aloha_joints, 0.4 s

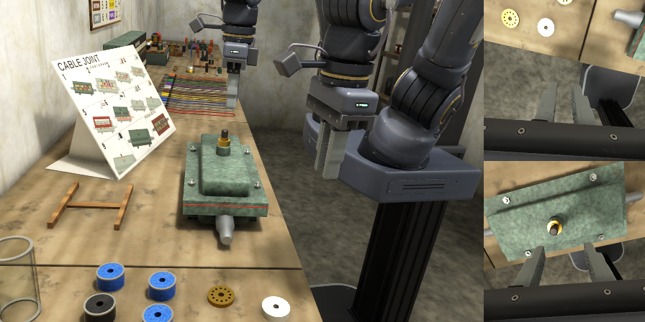R joints -54 51 -25 72 3 71 52, 459 98 228, 0 0 -100, -29 -96 0, 50. L joints 31 12 6 96 -21 65 -18, 392 436 217, 0 0 -100, 0 -100 0, 18. Torso joints 586. Base. Camera 655 908 427, -25 -89 -38, -97 24 9
[0.538, 0.212, 0.096, 1.674, -0.372, 1.128, -0.307, 0.17, -0.949, 0.891, -0.432, 1.262, 0.050, 1.245, 0.900, 0.46, 0.586, 0.000, 0.000, 0.000]

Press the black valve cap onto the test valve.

[0.538, 0.213, 0.096, 1.673, -0.372, 1.128, -0.308, 0.17, -1.028, 0.674, -0.465, 1.457, -0.002, 1.271, 0.915, 0.66, 0.586, 0.000, 0.000, 0.000]
